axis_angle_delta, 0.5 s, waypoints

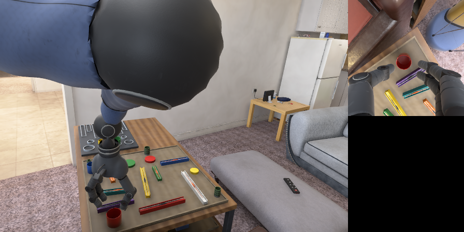R 386 -481 90, 0 0 -100, -27 96 0, 57, tips 0 -40 177, 15 39 178, -15 39 179. Base. Camera -42 -923 616, 82 45 -35, 49 -87 5

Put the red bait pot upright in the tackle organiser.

position: -0.5 -0.7 -0.7; rotation: -0.51 0.78 0.36 0.6; gripper: 5.7; thumb: 0.0 0.0 0.0; index: 0.0 0.0 0.0; middle: 0.0 0.0 0.0
base: 0.0 0.0 0.0
